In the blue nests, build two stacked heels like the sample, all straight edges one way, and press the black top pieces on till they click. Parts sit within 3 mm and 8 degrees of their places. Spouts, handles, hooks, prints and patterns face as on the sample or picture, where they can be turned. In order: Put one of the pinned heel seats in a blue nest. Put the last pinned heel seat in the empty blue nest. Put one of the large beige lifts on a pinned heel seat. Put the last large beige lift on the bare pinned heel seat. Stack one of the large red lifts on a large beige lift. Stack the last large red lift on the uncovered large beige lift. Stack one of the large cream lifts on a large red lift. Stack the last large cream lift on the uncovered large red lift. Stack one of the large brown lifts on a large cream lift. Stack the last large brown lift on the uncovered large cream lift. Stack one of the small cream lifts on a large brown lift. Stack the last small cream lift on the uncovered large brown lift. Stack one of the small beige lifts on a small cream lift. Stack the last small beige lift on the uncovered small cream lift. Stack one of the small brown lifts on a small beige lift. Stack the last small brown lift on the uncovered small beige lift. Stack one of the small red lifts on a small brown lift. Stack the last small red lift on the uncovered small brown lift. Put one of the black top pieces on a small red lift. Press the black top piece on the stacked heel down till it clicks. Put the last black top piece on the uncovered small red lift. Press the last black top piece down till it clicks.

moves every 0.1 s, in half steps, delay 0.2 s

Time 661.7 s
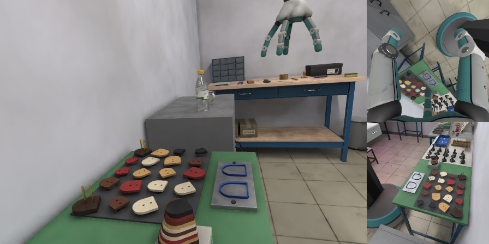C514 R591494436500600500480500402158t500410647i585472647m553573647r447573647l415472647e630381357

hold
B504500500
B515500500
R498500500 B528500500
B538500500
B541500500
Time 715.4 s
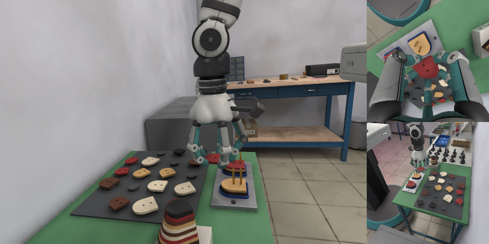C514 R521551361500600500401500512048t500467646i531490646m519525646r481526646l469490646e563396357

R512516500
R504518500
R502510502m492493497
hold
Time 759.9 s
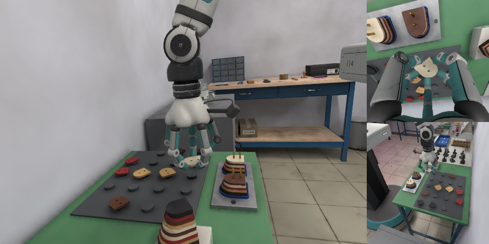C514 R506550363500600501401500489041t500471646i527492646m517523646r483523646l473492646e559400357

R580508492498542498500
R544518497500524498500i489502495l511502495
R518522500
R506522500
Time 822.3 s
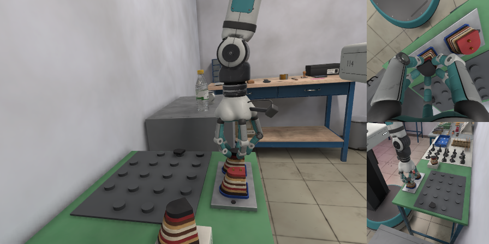C514 R531557384500600500402500520040t500471646i527492646m517522647r483522646l473492646e564399371

Rm501502500l499499500
R502498502
Rt500499500r500501500
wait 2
R502480500
R500462502t500498500i502499500m501502500r498502500l498499500
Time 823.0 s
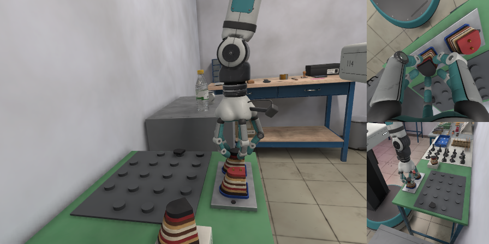C514 R531557384500600500402500520045t500470646i528491647m518524647r482524646l471491646e564399371

R490446510500504500500t500497500i503499500l497499500
R477442525500506500500m501502500
R449460547500510500500t500499500r499501500
R428486568500516500500
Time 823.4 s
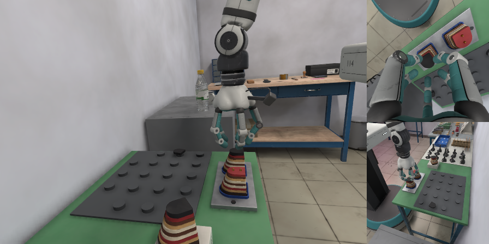C514 R527545388500600500403500523050t500467646i531490647m519526647r481526646l469490646e571393369

R414504580500518500500
R410514584500520500500
R410534584500520500500
R412552582500518500500
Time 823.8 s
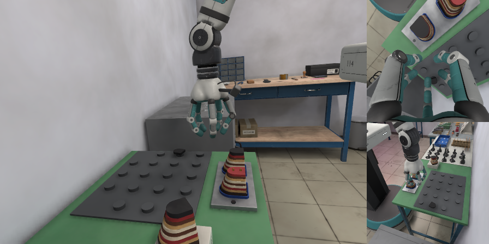C514 R511546403500600500406500534050t500467646i531490647m519527647r480527646l468490646e563400376

R418560578500518502500
R426558570502516502500
R449542549502512502500
R473524527
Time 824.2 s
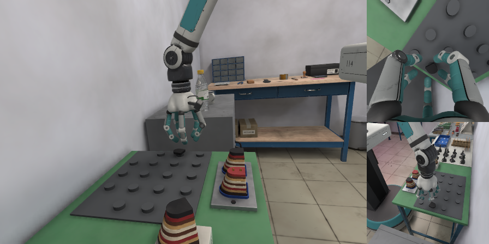C514 R493558419501600499411501546050t500467646i531490647m519527647r480527646l468490646e551418387

R490508508
hold
hold
hold
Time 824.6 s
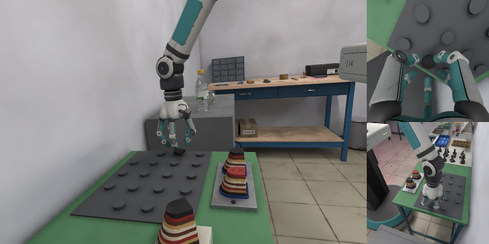C514 R489562423500600500413500548050t500467646i531490647m519527647r480527646l468490646e548423389

hold
R502514500
R502530500
R502534500
R500526500t500501500i498500500m499498500r501499500l501500500
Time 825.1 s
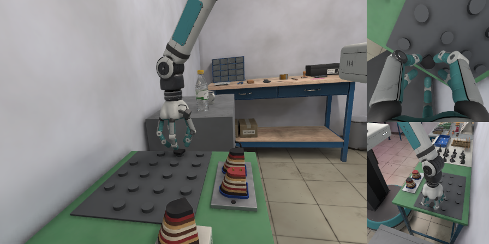C514 R489565423500600500412500548050t500467646i531490647m519527647r480527646l468490646e547425390

R502514500t500505500i495501500m497496500r503496500l504501500
R502504500t500508500i492502500m495493500r505493500l508502500
Rt500510500i495502500m497496500r506492500l510503500
Rt500505500i495502500m497495500r503496500l504502500
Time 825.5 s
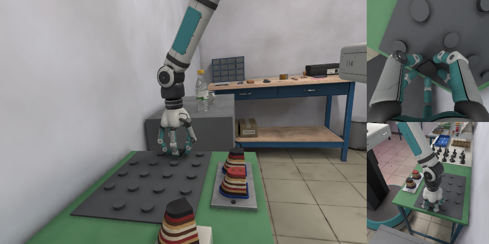C514 R489569423500600500412500548042t500471647i527491647m517523647r483523647l472491646e546428390

Ri495502500m497496500l505502500
Rt500503498i495501498m496495497r503496497l504501498
Rt500507497i491503495m494492495r506492495l509503496
Rr506492495
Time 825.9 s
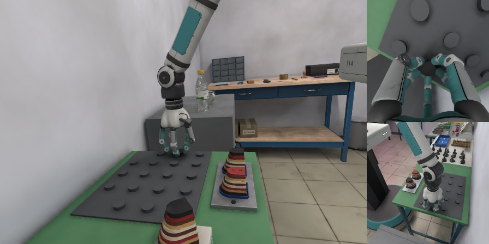C514 R489569423500600500412500548034t500475647i524492647m515520647r485520647l476492647e546428390

Rt500507497i492502496r505493496l508502496
hold
R502496500
R502478500m495494496
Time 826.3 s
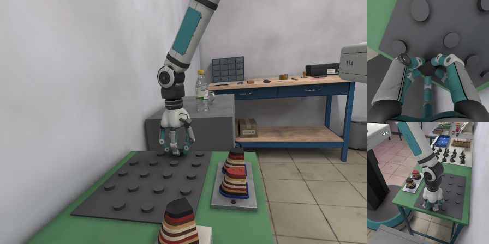C514 R489569423500600500412500548033t500476647i523493646m514520646r485519646l477492646e546428390

R504454496
R512422480500498500500
R525404457500494500500
R544420427500490500500
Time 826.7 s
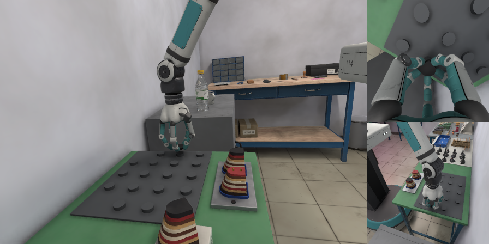C514 R490560421500600500412500548033t500476647i523493646m514520646r485519646l477492646e549421388

R562450401500488500500t500508496i491502496m494493496r506492496l510502495
R567478386500486498500t500509496i490502496m493492496r507491496l511502495
R569492384498484498500i488502495m492491495r508490495l512503494
R569498384498484500500t500508497i490501496m494492496r506492496l510502496
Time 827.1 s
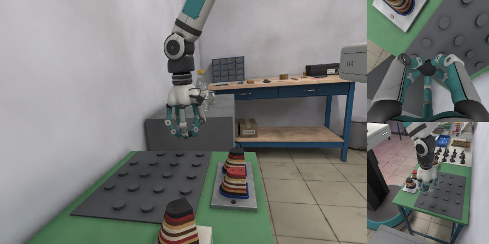C514 R503548399500600501408500539032t500476646i523493646m514520646r486519646l477492646e558404376

R571498386498486500500t500509496i489502495m493491495r507491495l511502495
R571498386500486500500r508490494l512503494
R567502388500486500500
R558512405498486498500
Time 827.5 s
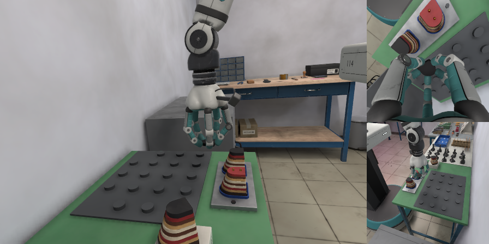C514 R517548374499600501404499528032t500476647i523492646m514520646r486519646l477492646e565396364

R544522429498490498500
R525526461498494500500
R512524486t500508496i490501496m494493496r506492496l510501496
R504514498t500507497i492501497m495494497r505494497l508501497
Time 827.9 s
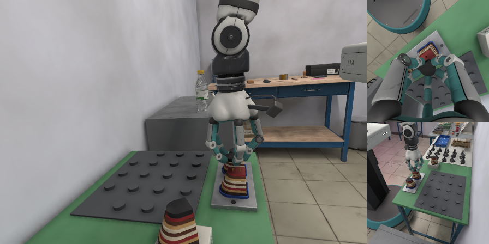C514 R525552361500600501403500522032t500476647i523492646m514519646r486519646l477493646e565395356

hold
hold
hold
R502500502t500510495i488502494m492491494r507490494l513502494
R502502502500498500500t500511495i486503493m491490494r508489494l514503493
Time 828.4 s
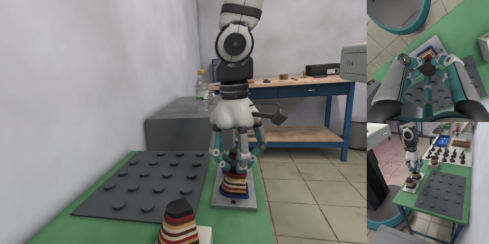C514 R525554360500600500402500522033t500476647i523492646m514520646r486519646l477492646e563397357

R502506502
R502508502
R502508502i487502494
R502506502l514503493
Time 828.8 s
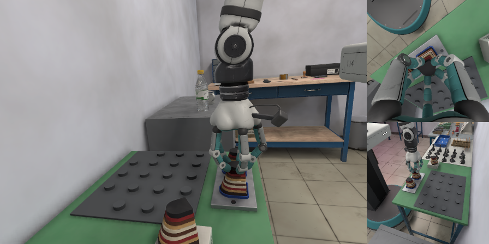C514 R525556360500600500402500521032t500476646i523493646m514520646r486519646l477492646e562398357

R502506502
R502508502
R502508502t500513493i485502492m491488493r510488492l516503492
Rt500514493i482503491m490486492r511486491l518504491
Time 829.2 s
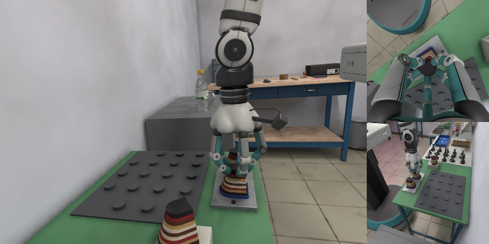C514 R525557361500600500402500521032t500476646i523493646m514519646r486519646l478492646e560398357

Rt500516492i481504490m488485491r512484490l519504490
R502506500t500515492r512485490
Ri481503490
R502504500t500522487i472506483m483478483r517478483l528507482
R502500502t500526484i468508479m481474479r520474479l532508478
R502498502t500514493i483504491m490486491r511486491l517504491
Rt500499500i500499500m500500501r500500501l500500501
Ri501499500m500501500r499501500l499499500
Rt500499500m500501500
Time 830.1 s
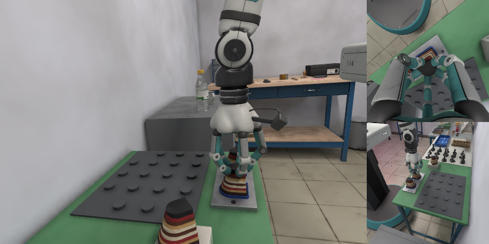C514 R525556361500600500402500521032t500475646i523493646m514519646r486519646l477493646e561398357

Ri500500499m500501499r500501499l500500499
Rt500499500i501500500r500501500l499500500
Rt500497500i503499500m502503500r498503500l497499500
Rm502503500
hold
Rt500499500l498499500
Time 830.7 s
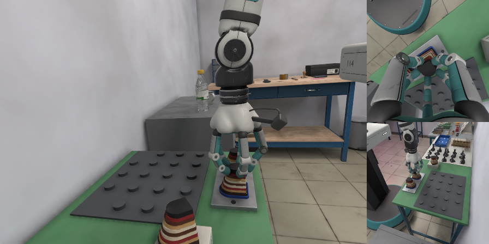C514 R525557361500600500402500521039t500472646i526492646m516522646r484522646l474492646e560398357

Ri501499501r499501501
Rm501501501r499501501l499500501
R502488500l499500501
R502474500t500499500i501500500r500501500
R502472502t500503500i497501500m498498500r502498500l502501500
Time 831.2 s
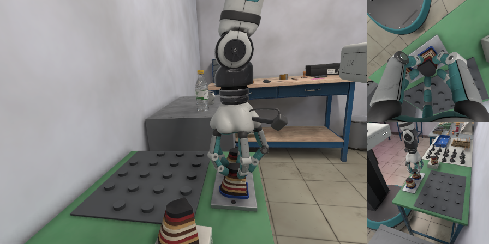C514 R525555360500600500402500521044t500470646i528490647m518524647r482524647l471491647e561398357

R504486502t500507500i493502500m496495500r504495500l506502500
Rt500510500i490503500m494492500r506492500l509503500
Rt500510500i489504500m493491500r507491500l511503500
Rt500503499i495502498m497496498r503496498l505502498
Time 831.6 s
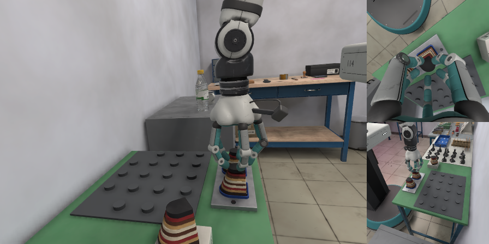C514 R525552361500600500402500521033t500477646i523492647m515520647r485520647l476492647e564396357

Rt500511494i484505491m490486491r510486491l516505491
Rt500502500i498501500m498498500r501498500l502501500
Rt500502500i496501499m498497499r502497499l504501499
Rt500509495i487505492m492489492r508489492l513504492
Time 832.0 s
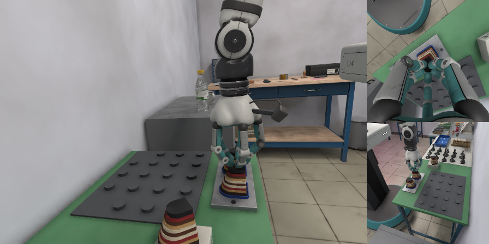C514 R525553361500600500402500521012t500485644i512496644m508511644r492511644l487496644e564396357

Rt500499502i503499502m501502502r499502502l498499502
Rt500502499i497501498m498497498r502497498l503501498
Rt500498502i502500502m501501502r499502502l497500502
Rt500498501i504499502m502503502r498503502l496499502
R502502502t500500501i501500501m500500501r500501501l499500501
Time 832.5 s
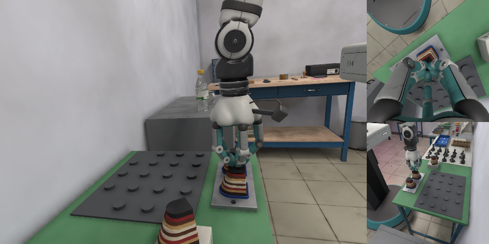C514 R525553361500600500402500521010t500486645i511496644m507510645r493510644l488496644e564396357

R502508502t500499501i503499502m502502501r498502502l497500502
R502514500t500499501
R502516500m501502501r499502501
R502524502t500498501i503499501
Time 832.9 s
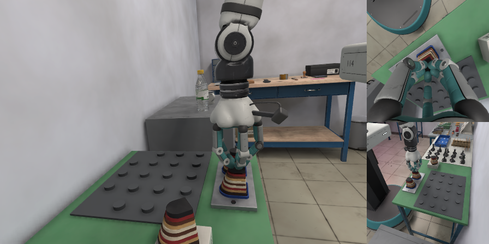C514 R525554361500600500402500521012t500486646i513496645m508512645r492511645l486496646e563396357

R502528502m501502502r498502502
Rt500497502i503499502m502502502r498502502l498499502
Rt500497502i504499502r498503502
Rt500499501i499500500m500499500r500499500l501500500
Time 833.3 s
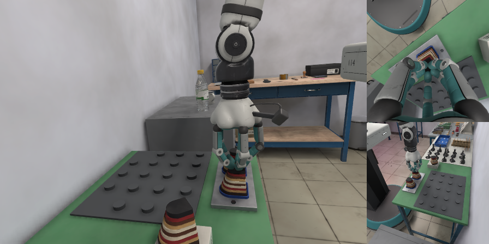C514 R525554361500600500402500521012t500486645i513496645m508511645r492511645l486496645e562397357

Rt500503498i495502497m497495497r503495497l506502497
Rt500505497i492503495m495493495r505493495l509503495
Rt500505498i492503496m495493496r505493496
R498514502t500507497i490503494m494491494r506491494l510503494
R498498502m494491494
R496492502t500504499i493502496m495494496r504494496l507502496
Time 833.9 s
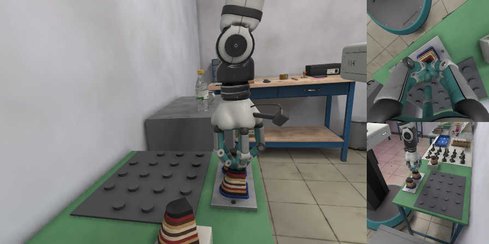C514 R526555360500600500402500521006t500488643i509497643m506509643r494508643l490497643e562397357

R500492502t500495501i503499500m502503500r498503500l496499500
Rt500486503i515496503m509512503r491512503l485496503
Rt500483502i518495503m511515503r489515503l482495503
Rt500488502
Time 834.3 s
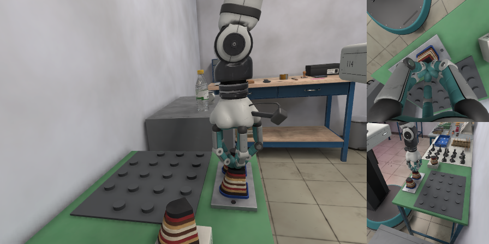C514 R525554361500600500402500521010t500486644i511496643m507510643r493510643l489496643e563396357

hold
Rr498503501l497499501
Rt500499500
R502502500
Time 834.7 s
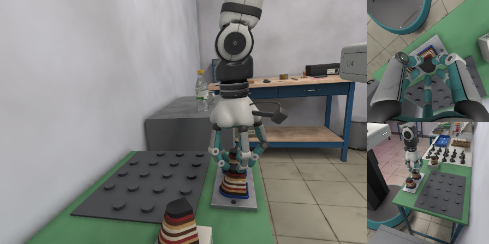C514 R525553361500600500402500521042t500471647i527491646m517523646r483523646l472491646e563396357

R502512500
R502516502t500504500i497501500m498498500r502497500l503501500
R502516502t500505500i496501500m497497500r503496500l505501500
R502510502t500505500i496501500m497497500r503496500l505501500
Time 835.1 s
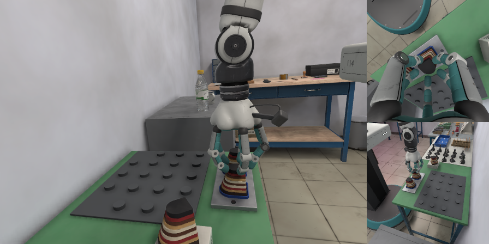C514 R525556361500600500402500521042t500471647i527491646m517523646r483523647l472491647e561398357

Rt500505500i496501500m497496500r503496500l505502500
Rt500502499i498501499m499498499r502498499l503501499
Rt500506497i492503496m495493496r506492496l509503496
Rt500510495i486504493m491488493r509487492l514504492
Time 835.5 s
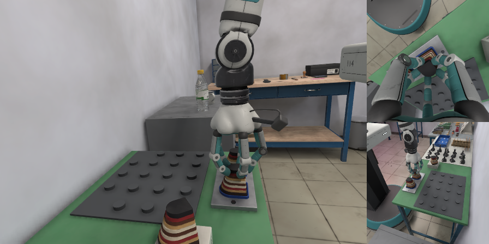C514 R525557361500600500402500521033t500476647i524493646m515520646r486520647l477493647e560398357

Rt500512494i484505492m490487492r510486491l516505491
R502500500l515504492
Ri485504493m491488493l514503493
R502496502i485503493
R502494502r510488492
R502494502
R500494500
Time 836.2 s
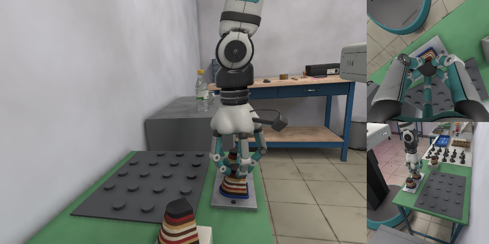C514 R525557361500600500402500521032t500476646i523493646m514520646r486519646l478493646e561398357

R500494500
hold
hold
R502498502i485502493m491489493l514502493
